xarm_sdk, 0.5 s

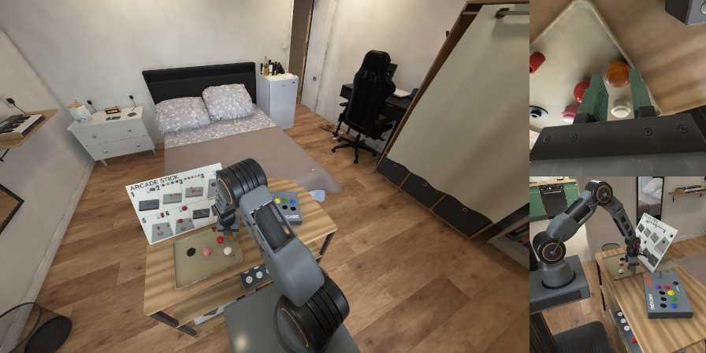R 489 104 46, -1 0 -100, -38 -93 1, 30. Base. Camera 16 133 817, 68 -30 -67, -40 -92 0
arm.set_servo_cartesian([488.5, 103.7, 46.3, 179.7, 0.4, -22.2])
arm.set_gripper_position(269)
base.move(0.0, 0.0, 0.0)

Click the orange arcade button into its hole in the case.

arm.set_servo_cartesian([488.2, 103.0, 34.9, 179.7, 0.4, -22.2])
arm.set_gripper_position(0)
base.move(0.1, 0.0, 0.0)
